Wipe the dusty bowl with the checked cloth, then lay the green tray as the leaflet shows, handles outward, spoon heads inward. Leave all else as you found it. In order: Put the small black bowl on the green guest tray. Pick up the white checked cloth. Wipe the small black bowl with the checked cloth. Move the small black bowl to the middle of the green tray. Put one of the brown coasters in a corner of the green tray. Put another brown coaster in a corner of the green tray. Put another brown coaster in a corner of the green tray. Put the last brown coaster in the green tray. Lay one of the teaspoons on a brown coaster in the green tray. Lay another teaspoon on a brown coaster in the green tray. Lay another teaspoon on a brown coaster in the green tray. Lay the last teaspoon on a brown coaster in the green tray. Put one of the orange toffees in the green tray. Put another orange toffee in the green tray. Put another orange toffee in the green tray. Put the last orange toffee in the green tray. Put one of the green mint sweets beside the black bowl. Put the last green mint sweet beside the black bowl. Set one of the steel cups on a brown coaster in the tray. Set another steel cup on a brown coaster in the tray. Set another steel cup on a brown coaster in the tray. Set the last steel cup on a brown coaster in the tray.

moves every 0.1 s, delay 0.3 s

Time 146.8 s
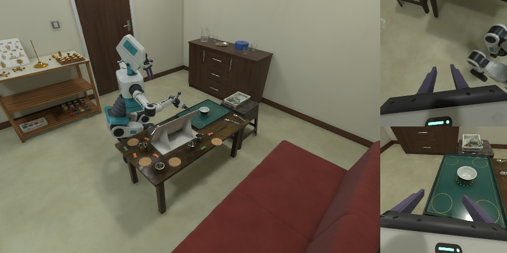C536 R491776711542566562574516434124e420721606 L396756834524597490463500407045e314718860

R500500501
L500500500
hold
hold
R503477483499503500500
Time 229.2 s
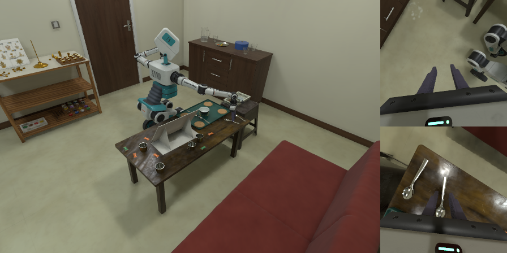C536 R614806697513599494459500409034e532722704 L434756911526597499496500400045e346719907

R500499501500500500466
hold
R500500500
hold
hold
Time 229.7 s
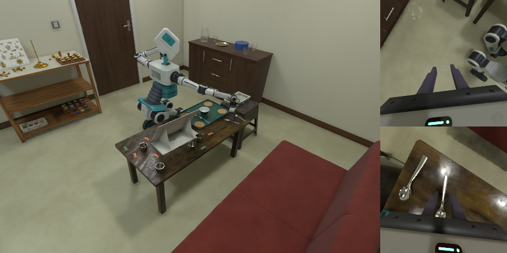C536 R614807698513599494459500409018e533723704 L434757911526597499496500400045e346719907

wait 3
R499484501
R498468503500498500500
R494466510500492500500
R490475520500484500500
R483486531500473501500
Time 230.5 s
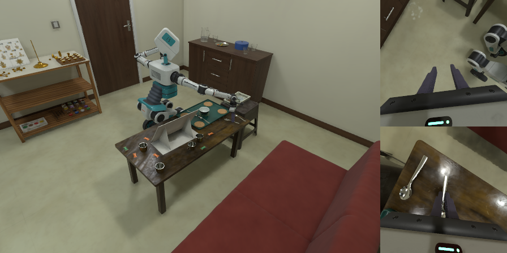C536 R614800698513599494460500408010e531721702 L434756911526597499496500400045e346719907

R476496539500465501500e483500486 Le500499500
R472502543500462501500
R470504543501461501500
R468504542501460501500
R466504541501461501500
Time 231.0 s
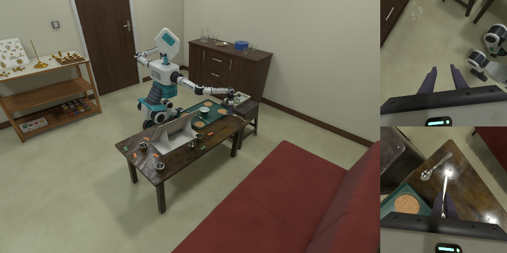C536 R604793716515599500512499401010e522720695 L434756911526597499496500400045e346718907

R465504540501461501500
R464504538500461501500e494502495
R462503536500461501500e495503497
R461503534500461501500
R460504532500461501500
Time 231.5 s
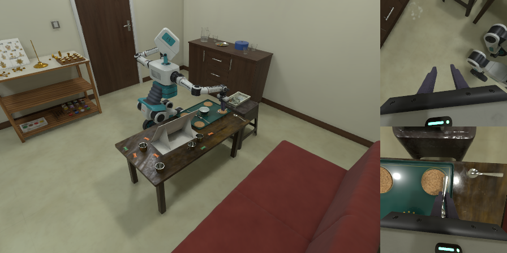C536 R585796738510599510577499436010e516720691 L434757911526597499496500400045e346719907

R459504530501461501500
R458503527501461501500
R458503525500462501500
R459503523500462501500e506502503
R461504521500462501500e507504504
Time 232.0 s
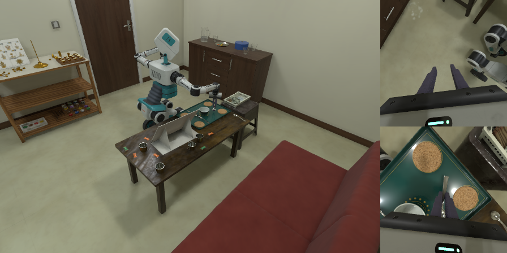C536 R566797755501599514600499499010e515719690 L434756911526597499496500400045e346719907

R467508516500467501500
R474514511500474501500
R484517507501486501500
R493518503500496500500
R498511501
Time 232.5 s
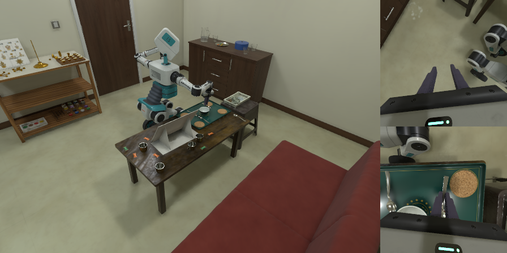C536 R544802766491599510575500566010e519720693 L434756911526597499496500400045e346719907

R500503500500500500516
hold
hold
hold
hold
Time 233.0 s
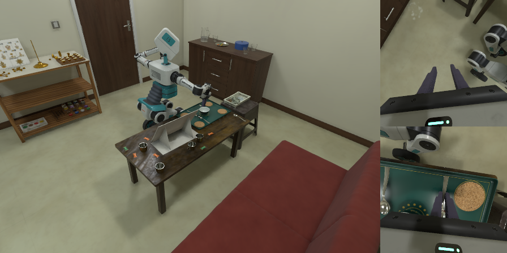C536 R542806767490599509572500569024e521720694 L434756911526597499496500400045e346719907

hold
R504489498500501500500
R510479495501505500509
R519480491502518501500
R527487488503532503500
R533493485505537503500e486502491
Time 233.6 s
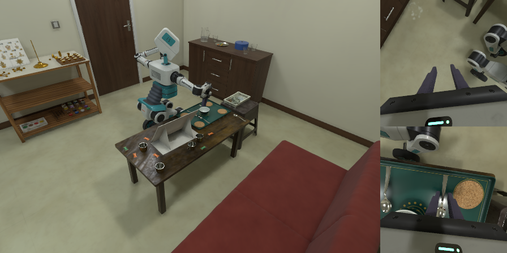C536 R544802766491599511575500567026e519720693 L434757911526597499496500400045e346719907

R537496483505538502500e487503492
R539497482505538501500e490502494
R540497482505538499500e491501495
R540497481504538498500
R541496481504538498500
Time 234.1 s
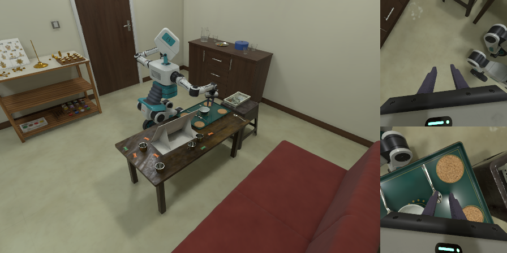C536 R563797757498597523600501505035e512720689 L434756911526597499496500400045e346718907

R541496480505538498500
R541497479504538497500
R541497479503539496500e502502500
R540496479503539495500
R540496478503538495500
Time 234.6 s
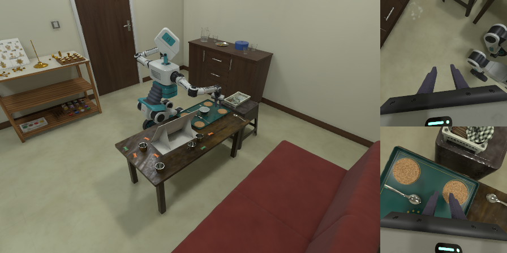C536 R585795746520595525577500436035e510720688 L434757911526597499496500400045e346718907

R540497477502538495500
R540497477501538495500
R539496476500538494500
R538496475499539494500
R537496475499539495500
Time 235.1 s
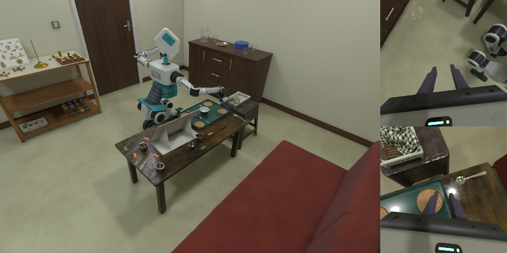C536 R607794733540591506514500401035e516720691 L434756911526597499496500400045e346719907

R536496476498537495500
R533497477497536495500
R528497480497531496500
R522497484498524497500
R514498490498517498500
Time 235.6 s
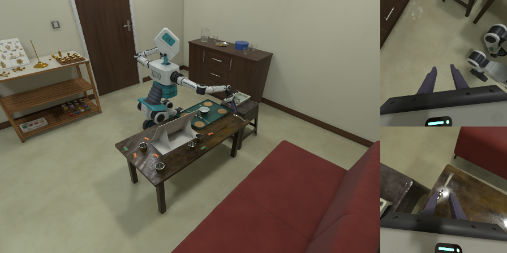C536 R629792718540587470440500420035e533722704 L434756911526597499496500400045e346719907

R508499494498510498500
R504499497499504499500
R501500499
hold
hold
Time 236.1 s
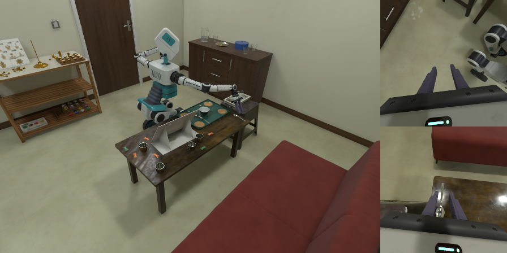C536 R634791714534585460424500435035e541723715 L434756911526597499496500400045e346719907

R504519498500498500500e502501503
R508536495500496500500e505504508
R507536496
R503527498
R501515500
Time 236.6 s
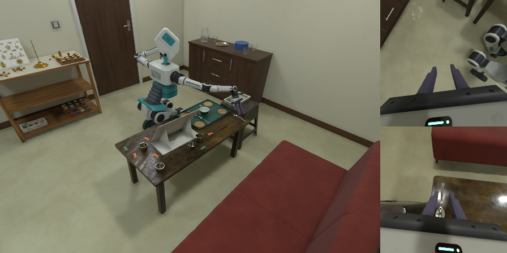C536 R636799713535585461426500433035e543724717 L434756911526597499496500400045e346719907

hold
hold
R500500500500500500465
hold
hold
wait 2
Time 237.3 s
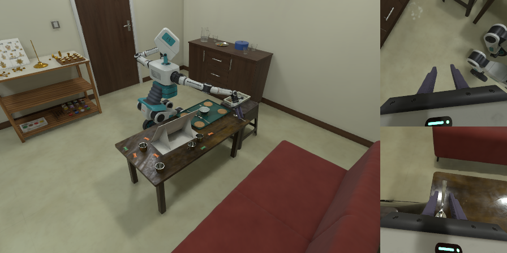C536 R637806712536585461426500432034e544726719 L434757911526597499496500400045e346719907

hold
hold
hold
R499483501
R496467502
R484466504
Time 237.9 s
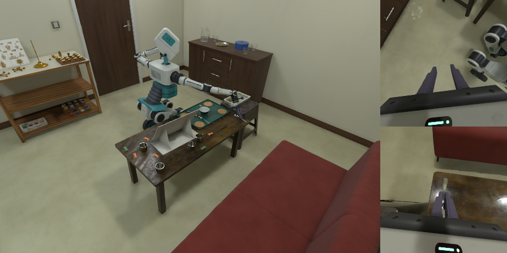C536 R637806712536585461426500432008e544726719 L434756911526597499496500400045e346719907

R471477508
R455490512500500500500
R442501516
R436506518500500501500
R434508519
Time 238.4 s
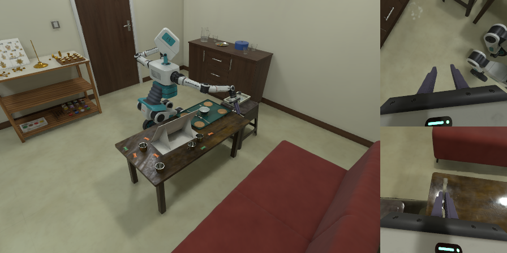C536 R625793716537584461427500432008e535722707 L434757911526597499496500400045e346719907

R434509518
R436510517500500502500e482499485
R445513515e488501489
R457517512500500501500e495501496
R473521507
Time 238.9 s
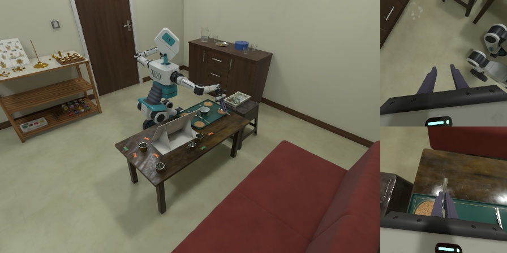C536 R590796727537584461427500431008e522720695 L433757911526597499496500400045e346719907

R487521503
R495513502
R498505501501500501518
R500501500
R500500500500500500500
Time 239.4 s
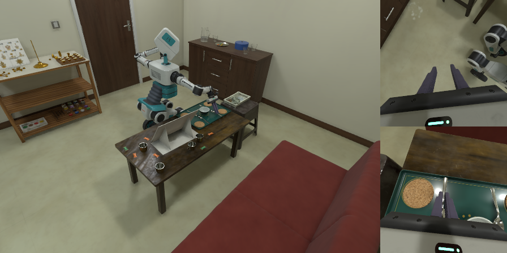C536 R577805731537584461427500431008e521720694 L434757911526597499496500400045e346719907

hold
R500500500
hold
hold
hold
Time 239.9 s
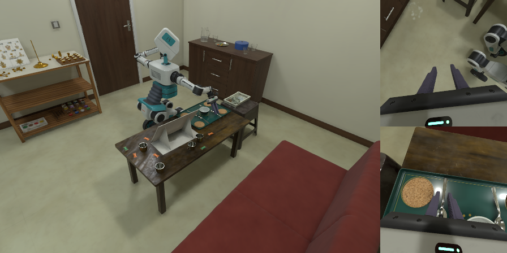C536 R577805731537585461427500431026e521720694 L434757911526597499496500400045e346719907

R499489493
R496479485500503500522
R490480471503515502500
R486486456506528504500
R483492446507534504500e473501486
R481495442507534503500e469503486
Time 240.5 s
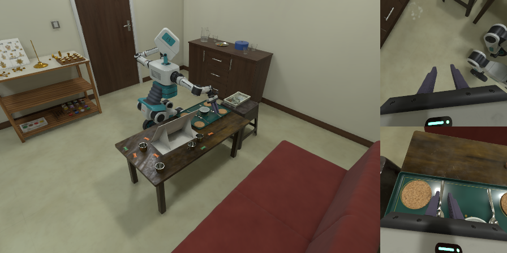C536 R575799726534585460424500435026e515719690 L433756911526597499496500400045e346719907

R481497441507533502500e468503487
R481496441508534501500
R482496442508534500500
R482496442507533499500
R483496442507533498500e481506496
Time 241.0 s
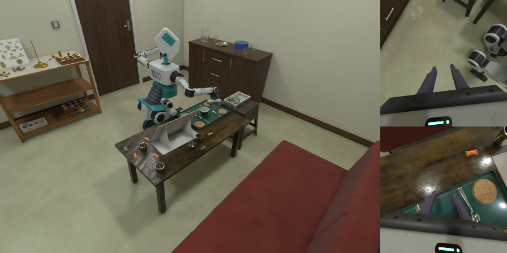C536 R564795692501593463400501500048e498720683 L434757911526597499496500400045e346718907

R484496443507533497500
R485496445506533496500
R486496447505531496500
R489497455504526496500
R492498465502520496500
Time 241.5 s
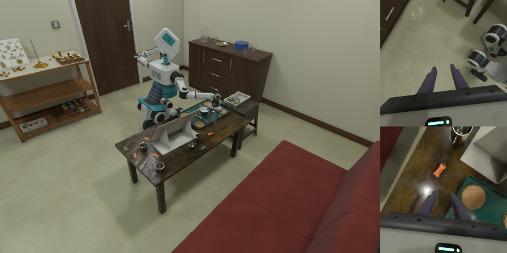C536 R554793661487598483420500560048e488722681 L434756911526597499496500400045e346719907

R495498476500513497500
R497499486500508498500
R499499493
hold
R501500500
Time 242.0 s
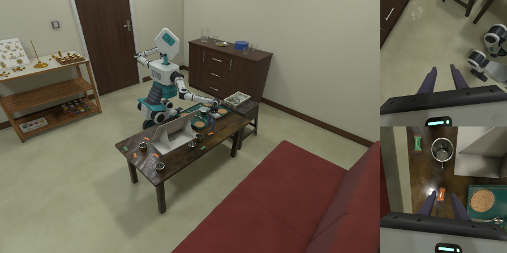C536 R549792645488599492445500583048e489723681 L434756911526597499496500400045e346719907

hold
R501503501
R505519503
R509534506500501500500
R508535505
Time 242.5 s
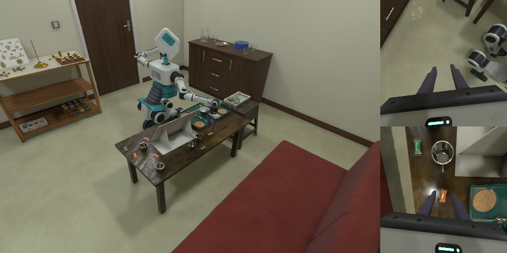C536 R549792644489599492446500584048e490723681 L434757911526597499496500400045e346719907

R504527503
R501515501
R501505501500500500500
hold
hold
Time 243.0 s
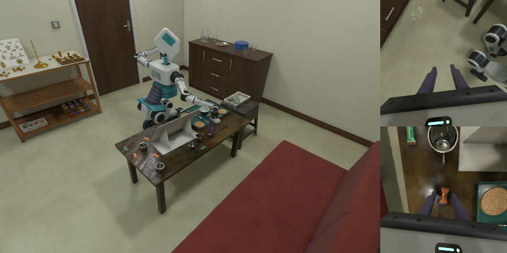C536 R552807646488599492447500585048e493729683 L434756911526597499496500400045e346719907

R500499500500500500460
R500499500500500500460
R500500500500500500460
hold
hold
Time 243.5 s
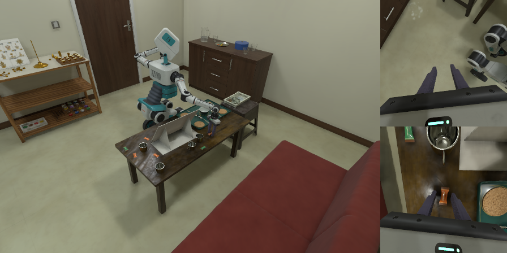C536 R553807646488599492447500585048e494729683 L434757911526597499496500400045e346719907

R500500500500500500469
hold
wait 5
R501489505500498500500
R503478512500494500500
R505479523500481500500
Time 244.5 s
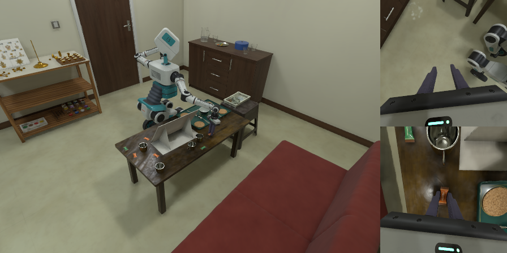C536 R553807646488599492447500585024e494729683 L434756911526597499496500400045e346719907

R507487533500468500500e485497497
R509493541500462501500e489499498
R511496545501461501500e494498499
R511497546501461501500e496496499
R511497546501461500500e499498500 Le500500500
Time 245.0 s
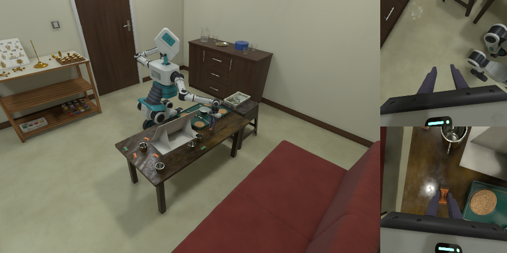C536 R556799660493599487416501554024e487725681 L434756911526597499496500400045e346719907

R511497547501461501500e501498500
R511497547501461501500e506498501
R511497547501460500500e507499501
R511497547501461500500e510499502
R511497548501461501500e515500503
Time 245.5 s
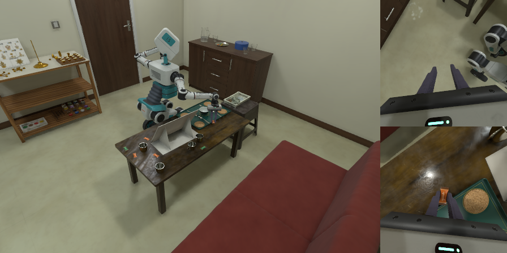C536 R563797688504599486404500474024e488724681 L434756911526597499496500400045e346719907

R512497548501461500500e518497504
R511497547500461500500e517500504
R510496548500461500500
R510496548501461500500
R510497548501460501500
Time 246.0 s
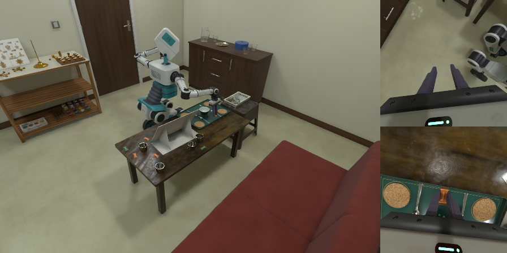C536 R569795712511599491442499418024e496723683 L434757911526597499496500400045e346718907

R510497548500460500500e527502511
R509497549500461500500
R509496548501461500500
R509497546501461500500
R508502542500463500500
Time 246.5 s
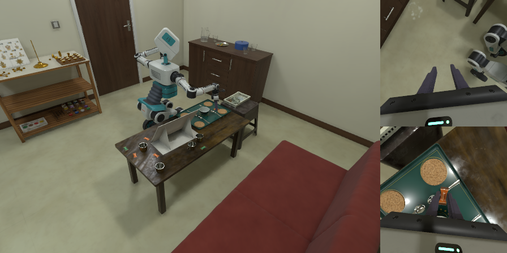C536 R575793739514599501515499401024e510723688 L433757911526597499496500400045e346719907

R506509535500468500500
R504520522501481500500
R502527510
R501527503
R500523501
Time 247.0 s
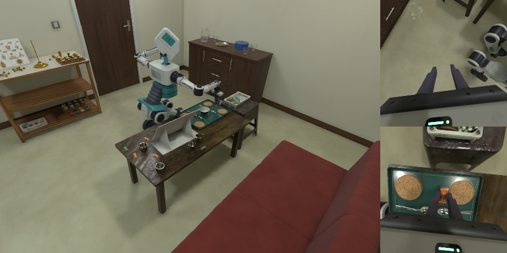C536 R579799760509599509569500428024e524721697 L434756911526597499496500400045e346719907

R500513500
R500504500500500500510
R500502499500500500507
hold
hold
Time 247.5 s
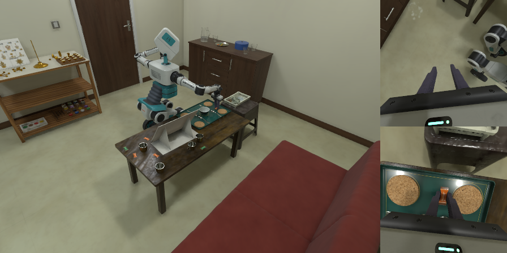C536 R579807760510599510569500427024e526721698 L433757911526597499496500400045e346718907

hold
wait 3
R496483500
R492465500500500500517
R484453501e487502491
R477449501e488503492
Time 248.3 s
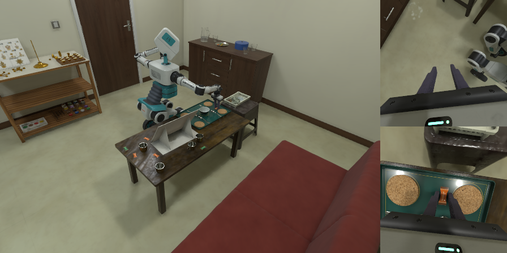C536 R579804760510599509569500427031e525721697 L434757911526597499496500400045e346719907

R472447501e490504494
R471448501
R474456500
R479465500499500501500
R486476500
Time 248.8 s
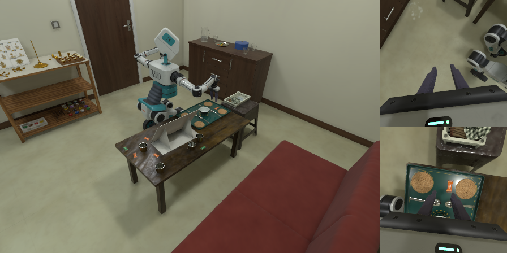C536 R566776761511599510569500427048e518723693 L434756911526597499496500400045e346719907

R492485501
R496493500
hold
hold
hold
